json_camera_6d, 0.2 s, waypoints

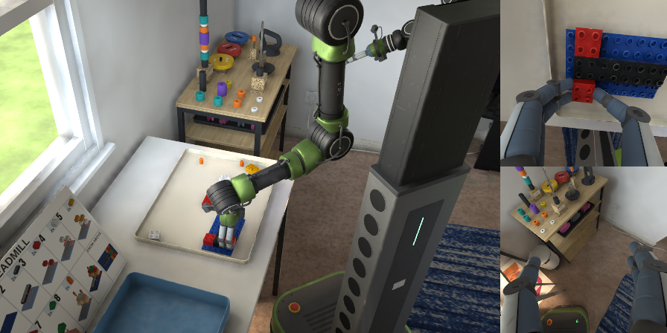R 419 -408 1853, -35 12 93, 89 -26 37, 126, tips 0 -75 146, 12 74 147, -12 74 147. L -62 223 1503, -5 80 59, 27 -56 78, 25, tips 0 21 144, 12 -22 146, -12 -22 146. Base. Camera 1166, 4 -77 -63
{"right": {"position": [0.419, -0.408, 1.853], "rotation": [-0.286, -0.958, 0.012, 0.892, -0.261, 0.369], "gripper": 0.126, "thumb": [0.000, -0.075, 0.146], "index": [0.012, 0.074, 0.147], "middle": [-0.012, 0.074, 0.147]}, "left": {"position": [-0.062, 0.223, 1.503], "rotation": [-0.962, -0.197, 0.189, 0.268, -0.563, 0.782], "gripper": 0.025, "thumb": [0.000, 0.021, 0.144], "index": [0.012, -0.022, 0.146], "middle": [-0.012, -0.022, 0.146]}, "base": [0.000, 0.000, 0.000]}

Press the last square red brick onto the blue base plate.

{"right": {"position": [0.419, -0.408, 1.853], "rotation": [-0.285, -0.958, 0.012, 0.892, -0.261, 0.369], "gripper": 0.126, "thumb": [0.000, -0.075, 0.146], "index": [0.012, 0.074, 0.147], "middle": [-0.012, 0.074, 0.147]}, "left": {"position": [-0.065, 0.226, 1.507], "rotation": [-0.961, -0.201, 0.188, 0.269, -0.552, 0.789], "gripper": 0.010, "thumb": [0.000, -0.004, 0.134], "index": [0.012, -0.001, 0.139], "middle": [-0.012, 0.000, 0.137]}, "base": [0.000, 0.000, 0.000]}
